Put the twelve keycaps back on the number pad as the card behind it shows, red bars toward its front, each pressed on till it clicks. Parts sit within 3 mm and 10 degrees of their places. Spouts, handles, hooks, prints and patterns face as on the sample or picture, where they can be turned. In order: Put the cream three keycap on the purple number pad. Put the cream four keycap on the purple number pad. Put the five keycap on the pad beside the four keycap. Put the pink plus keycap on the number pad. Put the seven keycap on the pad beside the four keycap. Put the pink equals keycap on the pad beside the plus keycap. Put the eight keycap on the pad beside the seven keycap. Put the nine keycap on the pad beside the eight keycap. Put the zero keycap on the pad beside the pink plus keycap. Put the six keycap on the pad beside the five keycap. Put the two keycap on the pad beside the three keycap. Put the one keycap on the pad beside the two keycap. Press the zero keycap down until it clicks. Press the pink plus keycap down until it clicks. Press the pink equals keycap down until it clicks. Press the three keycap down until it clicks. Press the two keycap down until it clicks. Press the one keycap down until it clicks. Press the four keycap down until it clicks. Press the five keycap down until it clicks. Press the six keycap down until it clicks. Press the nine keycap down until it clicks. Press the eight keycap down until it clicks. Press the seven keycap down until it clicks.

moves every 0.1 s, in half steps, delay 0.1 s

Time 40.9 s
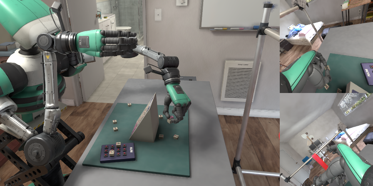C526 R488534419585513551553485416096t515488623i521606624m504606625r487607622l472604602e422612389 L523611417479597488448499586005t518468607i519440607m507455564r490458558l478459552e486566521

L449490462498460500500
L446492470500458500500
L443494478500458502500
L441498486500460502500
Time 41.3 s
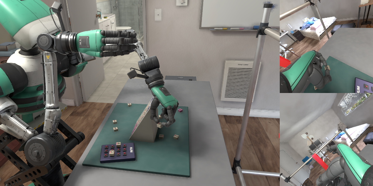C526 R488534419585513551553485416096t515488623i521606624m504606625r487607622l472604602e422612389 L513609408484597482426500567005t518468607i519440607m507455564r490458558l478459552e485558518

L438502492500460500500
L436504499500460500500e492468477
L433504507500460500500
L431508511500460502500
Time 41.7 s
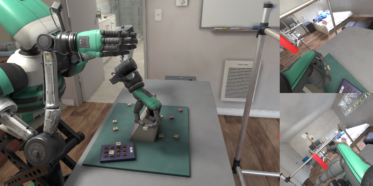C526 R488534419585513551553485417096t515488623i521606624m504606625r487607622l472604602e422612389 L500609406489597478410500543005t518468607i519440607m507455564r490458558l478459552e484552514

L429514513502460502500
L431520513502460502500
L431526513502460500500e491490451
L437542512500464500500e492500445
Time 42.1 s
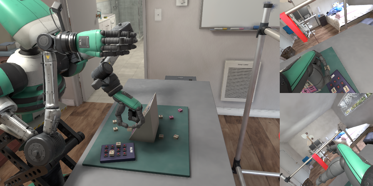C526 R488534419585513551553485416096t515488623i521606624m504606625r487607622l472604602e422612389 L486612409496597476401500516005t518468607i519440607m507455564r490458558l478459552e482549507

L451562509500472500500e494516445
L470570506502482502500e501528460
L488560503e502528474
L498544502e503520488
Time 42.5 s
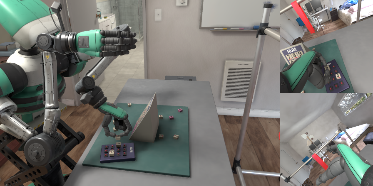C526 R487534419585513551553485416096t515488623i521606624m504606625r487607622l472604602e422612389 L476623411501597476400500495005t518468607i519440607m507455564r490458558l478459552e481551497

L500528500
L498518500
L500508500
hold
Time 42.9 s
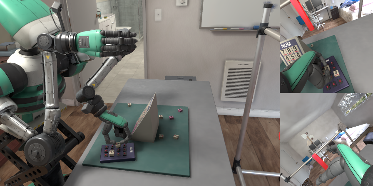C526 R487534419585513551553485416096t515488623i521606624m504606625r487607622l472604602e422612389 L475631411500597476400499494005t518468607i519440607m507455564r490458558l478459552e482554495

hold
hold
hold
L498502502498498502500
L498508502498494504500
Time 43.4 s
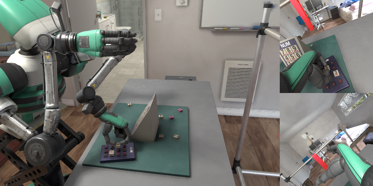C526 R488534419585513551553485416096t515488623i521606624m504606625r487607622l472604602e422612389 L476631411500597476400499494005t518468607i519440607m507455564r490458558l478459552e482555495

L498512502
L500512500
L500510500
L500508500
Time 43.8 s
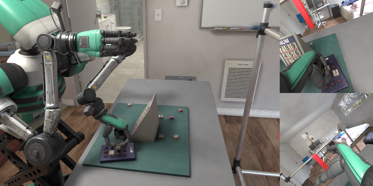C526 R488534419585513551553485416096t515488623i521606624m504606625r487607622l472604602e422612389 L475633411499597475400497492005t518468607i519440607m507455564r490458558l478459552e482556495

hold
L498502500
hold
hold
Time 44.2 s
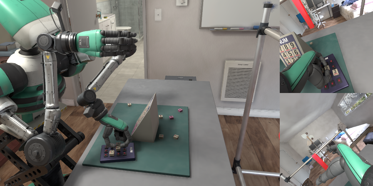C526 R488534419585513551553485416096t515488623i521606624m504606625r487607622l472604602e422612389 L475634411499597475400497492005t518468607i519440607m507455564r490458558l478459552e482557494

hold
Lt500498499i500502500
L500496500t499500500i500501500
Lt500501500i500499500
L500492502t500502500i500498499
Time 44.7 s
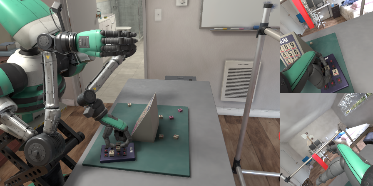C526 R488534419585513551553485416096t515488623i521606624m504606625r487607622l472604602e422612389 L475634411499597475400497492005t518468607i518440608m507455564r490458558l478459552e482557494

L500488502t501503501i500497500
L500478500t500504500i499495500m500501504r500500502l500501502
L500462500m500501507r500502503l500501504
L500444500i499497500m500501507r500501506l500501503e495470512
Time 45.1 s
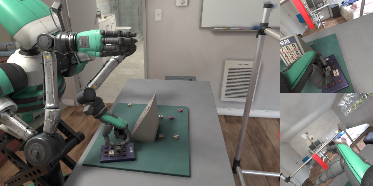C526 R488534419585513551553485416096t515488623i521606624m504606625r487607622l472604602e422612389 L475632411499597475400497492009t518471607i518437608m507456565r490459558l478459553e482556495

L500422500m500500506e493458518
L502408506500498500500r500500504l500500502e490456523
L510406531500494500500e495460546
L520418558500492500500m499500501r500500502e499468570
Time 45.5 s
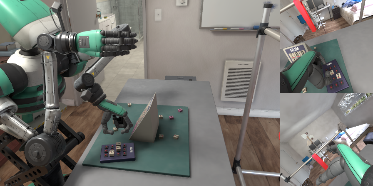C526 R488534419585513551553485417096t515488623i521606624m504606625r487607622l472604602e422612389 L476617412500597475400497491012t518473607i517434608m507456573r490460564l478460556e481548499

L528436580500490500500l500500502e500476588
L534450593500488500500e497484600
L535464601502488500500m500500501l501501502e493494604
L537474603502488500500e489506605
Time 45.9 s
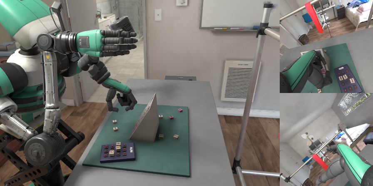C526 R488534419585513551553485417096t515488623i521606624m504606625r487607622l472604602e422612389 L481602427502597474401498484012t518473607i517434608m506457574r490460566l478460558e480543516

L543476601502488500500e483512605
L549484600502486500500e479520601
L557490594502486500500e475528592
L566496589500486500500e472532584
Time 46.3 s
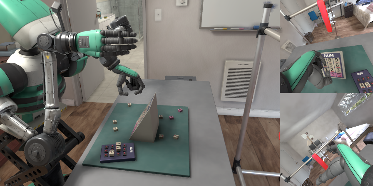C526 R488534419585513551553485417096t515488623i521606624m504606625r487607622l472604602e422612389 L489598446504597475403498477012t518473607i517434608m506457574r490460566l479461560e477545539

L574504581502486500500
L583508574502486498500
L588518564502486498500
L592522557500486498500
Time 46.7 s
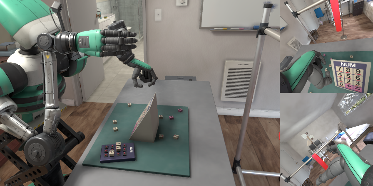C526 R488534420585513551553485417096t515488623i521606624m504606625r487607622l472604602e422612389 L506598466506597476406498466012t518473607i517434608m506457574r490460566l479461560e471553554

L597528549500486498500e495516512
L599534545502486498500
L597538541502488498500
L592548539500488498500
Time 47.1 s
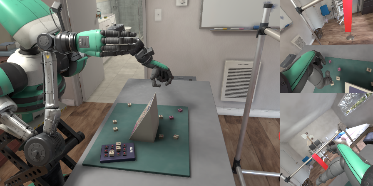C526 R488534420585513551553485416096t515488623i521606624m504606625r487607622l472604602e422612389 L526603477509597477410499457012t518473607i517434608m506457574r490460566l479461560e470557558

L582564534500488498500
L568578527500490498500
L543586515e515518483
L520588505500498498500e513518485
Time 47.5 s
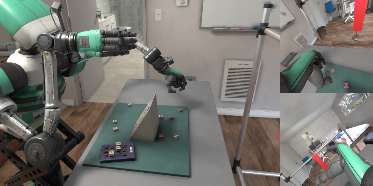C526 R488534419585513551553485416096t515488623i521606624m504606625r487607622l472604602e422612389 L544616484511597479413499450012t518473607i517434608m506457574r490460566l479461560e473561555

L506574500e511514487
L500556498
L498536498
L498522500
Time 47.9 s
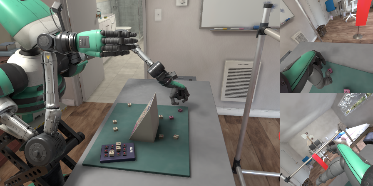C526 R488534419585513551553485416096t515488623i521606624m504606625r487607622l472604602e422612389 L547632485511597479414499449012t518473607i517434608m506457574r490460566l479461560e475564553

L500510500
L500504498
hold
hold
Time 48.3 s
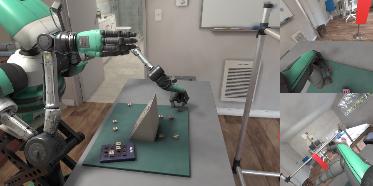C526 R488534419585513551553485416096t515488623i521606624m504606625r487607622l472604602e422612389 L547635485512597479414499449012t518473607i517434608m506457574r490460566l479461560e475565553

hold
L500506500
L500514500
L500520500
L500518500
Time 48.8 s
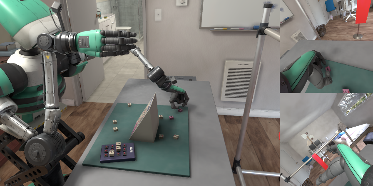C526 R488534419585513551553485416096t515488623i521606624m504606625r487607622l472604602e422612389 L547637485512597479414499449012t518473607i517434608m506457574r490460566l479461560e476566552

L500512500
L500506500
hold
hold
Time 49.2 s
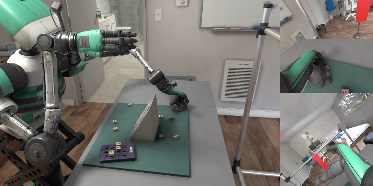C526 R488534419585513551553485416096t515488623i521606624m504606625r487607622l472604602e422612389 L547640484512597479414499449012t518473607i517434608m506457574r490460566l479461560e476567552

hold
Lt500495500i501505500
hold
hold
Lt500498500i500505500
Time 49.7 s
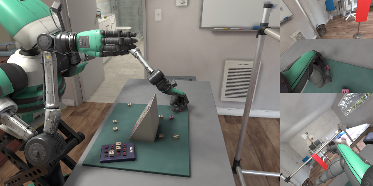C526 R488534419585513551553485416096t515488623i521606624m504606625r487607622l472604602e422612389 L547640484512597479414499449006t518469607i518438608m506457574r490460566l479461560e476567552

Li500505500
Lt500498500i500503500
Lt500500499i500501499m500500499
Lt500498498i501503498m500500497r500500497l500500498
L500498500l501500497
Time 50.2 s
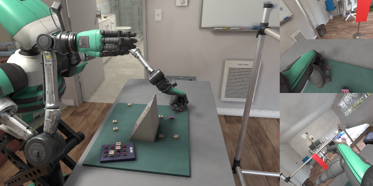C526 R488534419585513551553485416096t515488623i521606624m504606625r487607622l472604602e422612389 L547640484512597479414499449005t518468607i518440608m506457574r490460566l479461560e476567552

L500490500t500496498i501505498m500500497
L500478500500502500500m500500497r500500497l501499497
L500464500500508500500m500500497
L500450500500514500500m500500497r500500497l500500498
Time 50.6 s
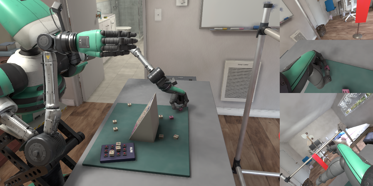C526 R488534419585513551553485416096t515488623i521606624m504606625r487607622l472604602e422612389 L547637484511597479413499450004t518468607i518440608m506457570r491460562l479461556e476566552

L500438502500522500500m500500497r499500497l500500498
L500428502500528500500e478482529
L502418500500534500500m500500497r499499498e478482527
L502412500500538500500m500499498l500499499e478486527
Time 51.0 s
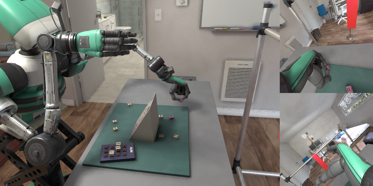C526 R488534419585513551553485417096t515488623i521606624m504606625r487607622l472604602e422612389 L547623485508597477406499466004t518468607i518440608m506457567r490460559l479460554e472564557

L500412500498538500500e480492525
L498414498498538500500e481492519
L494422494500540500500r500499499l500499499e485488513
L487432487500540500500
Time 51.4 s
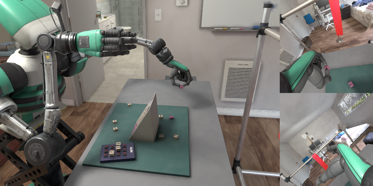C526 R488534420585513551553485416096t515488623i521606624m504606625r487607622l472604602e422612389 L546605484501597475400500493005t518468607i518440608m506456565r490459558l478459553e468561562

L481442481500540500500
L477452478500540500500
L472460474500540500500
L468466470498540500500
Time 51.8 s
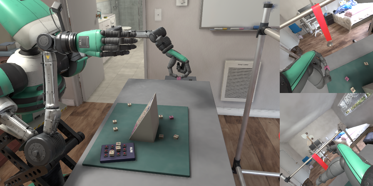C526 R488534419585513551553485416096t515488623i521606624m504606625r487607622l472604602e422612389 L542594480494597476402500522005t518468607i518440608m506456565r490458557l478459552e467560563

L464472465498540500500
L461480463500538500500
L459484461500538500500
L455488457500540500500
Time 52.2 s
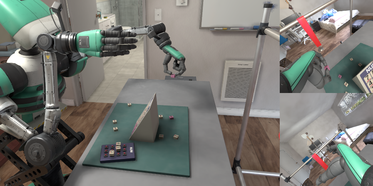C526 R488534419585513551553485416096t515488623i521606624m504606625r487607622l472604602e422612389 L534589473488597479413500549005t518468607i518440608m506456565r490458557l478459552e467559562

L453494455500540500500e507490488
L449498454498540500500
L449498452498540500500
L447500452500538502500
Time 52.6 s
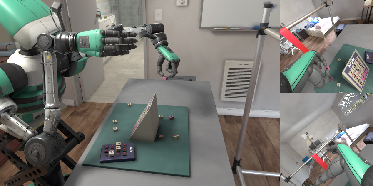C526 R488534419585513551553485416096t515488623i521606624m504606625r487607622l472604602e422612389 L524587464483597483430501572005t518468607i518440608m506456565r490458557l478459552e469558560

L449498452500538502500
L449498452500540500500
L447498452498540500500
L447500452500538500500e516488469
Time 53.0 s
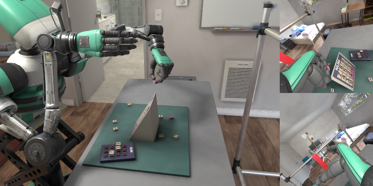C526 R488534419585513551553485416096t515488623i521606624m504606625r487607622l472604602e422612389 L513587454479597489454500589005t518468607i518440608m506456565r490458557l478459552e472557555

L447500452500538500500
L447498452500540500500
L447500452500540500500
L449500450498538500500
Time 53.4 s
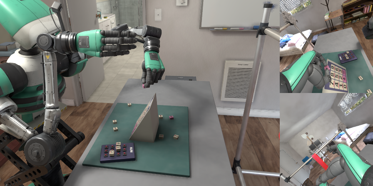C526 R488534419585513551553485416096t515488623i521606624m504606625r487607622l472604602e422612389 L501587444477597495481500598005t518468607i518440608m506456565r490458557l478459552e476555548

L449500450498538502500
L447498452500540500500e520492447
L447500452500540500500
L447498452500538500500
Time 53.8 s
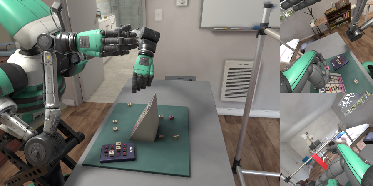C526 R488534420585513551553485416096t515488623i521606624m504606625r487607622l472604602e422612389 L490587434476597502510500600005t518468607i518440608m506456565r490458557l478459552e481555537

L447500452500538500500
L449502452500538500500
L449506454500540500500e509500434
L453510459500540500500e505498436
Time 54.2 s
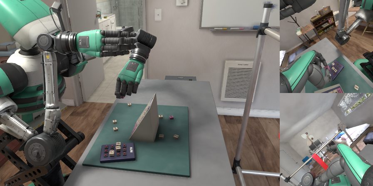C526 R488534419585513551553485416096t515488623i521606624m504606625r487607622l472604602e422612389 L480588425478597509537500593005t518468607i518440608m506456565r490458557l478459552e484555524

L457512461498538500500
L459516463498538500500
L462522467500538500500
L466526470500538500500
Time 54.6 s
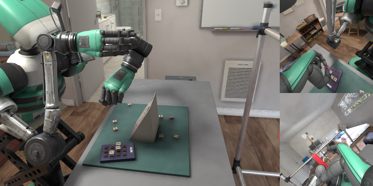C526 R488534419585513551553485416096t515488623i521606624m504606625r487607622l472604602e422612389 L471591417481597514562501578005t518468607i518440608m506456565r490458557l478459552e485556510

L470532474500540500500
L473538478500540500500
L479546482500540498500e490518445
L485554489500538498500e490518449
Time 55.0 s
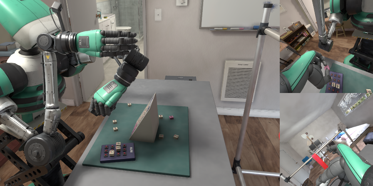C526 R488534419585513551553485416096t515488623i521606624m504606625r487607622l472604602e422612389 L465598412486597519582501557005t518468607i518440608m506456565r490458557l478459552e484561497

L490560495502538500500e489528455
L496566498502540500500e487534457
L498572500500540500500e487534459
L498572500500538498500e485530463
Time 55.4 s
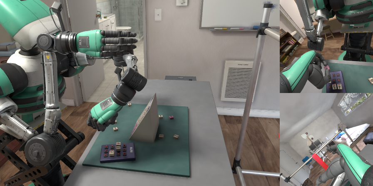C526 R488534419585513551553485416096t515488623i521606624m504606625r487607622l472604602e422612389 L464611411492597523595500532005t518468607i518440608m506456565r490458557l478459552e481566487

L498568502500534498500e484530465
L498560502500528500500e486526471
L498552502500522500500
L500540500500514500500
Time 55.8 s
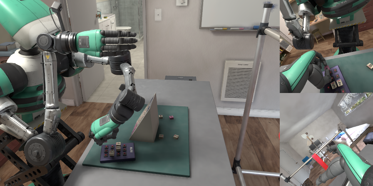C526 R487534419585513551553485416096t515488623i521606624m504606625r487607622l472604602e422612389 L463625411497597524600501509005t518468607i518440608m506456565r490458557l478459552e478572480

L500526500
L500516500
hold
L500502500
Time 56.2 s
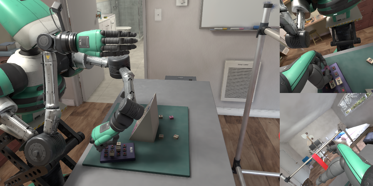C526 R488534419585513551553485416096t515488623i521606624m504606625r487607622l472604602e422612389 L464631411498597524600501505005t518468607i518440608m506456565r490458557l478459552e477576478

hold
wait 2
L498502498
L498508498500498500500
L500512498
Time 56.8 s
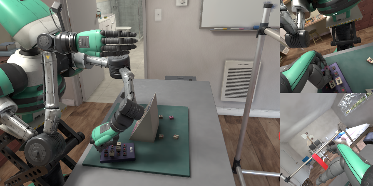C526 R488534419585513551553485416096t515488623i521606624m504606625r487607622l472604602e422612389 L463631411498597524600500505005t518468607i518440608m506456565r490458557l478459552e477576478

L502512500
L500510500
L498508500
L498506500
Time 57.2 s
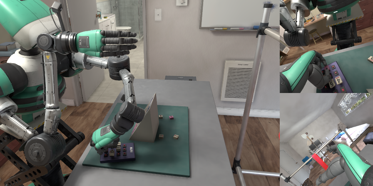C526 R488534419585513551553485416096t515488623i521606624m504606625r487607622l472604602e422612389 L464634410498597524600501506005t518468607i518440608m506456565r490458557l478459552e477577477

hold
hold
hold
hold
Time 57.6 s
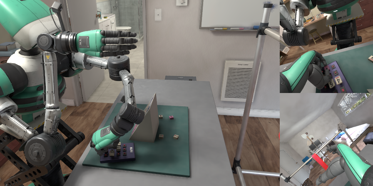C526 R488534419585513551553485416096t515488623i521606624m504606625r487607622l472604602e422612389 L463635410498597524600501506005t518468607i518440608m506456565r490458557l478459552e477578477

Lt500499499i500503498
L500498500t500499500i500501500
L500496500t500501500i500499500
L500492500t500502500i500498500
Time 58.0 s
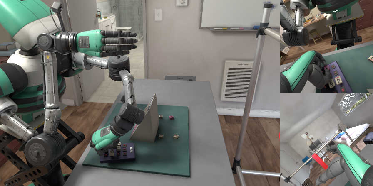C526 R488534419585513551553485416096t515488623i521606624m504606625r487607622l472604602e422612389 L464634410498597524600501506005t518468607i518440608m506456565r490458557l478459552e477578477

L500488502t500503500i500497500
L500482502t500504501i500494500m500501504r500500502l500501502
L500470506t499503500i499495500m500500506r500500504
L501462514496498502500m500501507r500501503l501502505
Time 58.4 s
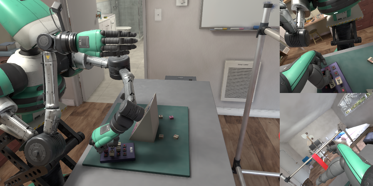C526 R488534419585513551553485416096t515488623i521606624m504606625r487607622l472604602e422612389 L463631410498597524600500506010t518472607i518436608m506456567r490459558l478459553e477577478

L503472542488496499500t500500499m500500505r500500502l501501504e533480571
L505486573480492499500m500500504r500500502l501501504e546484614
L505496597476490498500r500500502l500500502e542494645
L506502607474490498500r500500502l500500502e529504656
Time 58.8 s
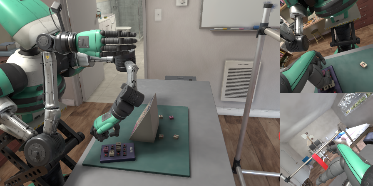C526 R487535419585513551553485417096t515488623i521606624m504606625r487607622l472604602e422612389 L464627421499599513600500510012t517472606i517433608m506456573r490459562l479461558e483573491

L504504611474490498500r500500502e511506661
L504508611474490498500r500500502e493510660
L504506609474490496500e475508659
L504510607474490496500r500501501e457510651
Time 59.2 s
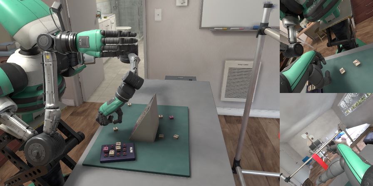C526 R488534419585513551553485417096t515488623i521606624m504606625r487607622l472604602e422612389 L466628443501600494599500517012t518472606i517433608m506456574r490459564l478461559e486574524

L505510595476490496500r500501501e446508635
L504512579480492497500
L502520554488494497500r500500501
L502524532494498498500
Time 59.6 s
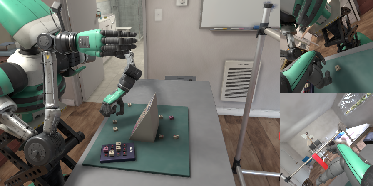C526 R487534420585513551553485417096t515488623i521606624m504606625r487607622l472604602e422612389 L467630461505597478597500524012t518472606i517433608m506456574r490460566l478461559e476576553

L501522514
L500516504500500500500
L500508500
hold
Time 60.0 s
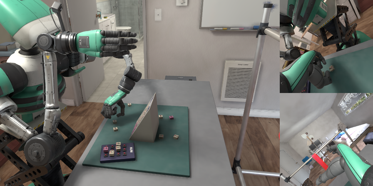C526 R488534419585513551553485416096t515488623i521606624m504606625r487607622l472604602e422612389 L467634463506597476597500524012t518472606i517433608m506456574r490460566l479461559e472577558

L500500500
L500500500
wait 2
L500508500
L500518500500502500500
L500522500
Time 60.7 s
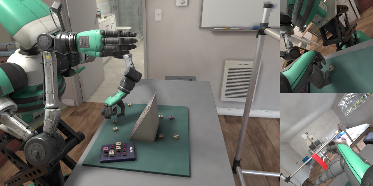C526 R488534419585513551553485416096t515488623i521606624m504606625r487607622l472604602e422612389 L467635463506597476597500524012t518472606i517433608m506456574r490460566l479461559e472577558

L500518500
L500512500
L498506500
hold
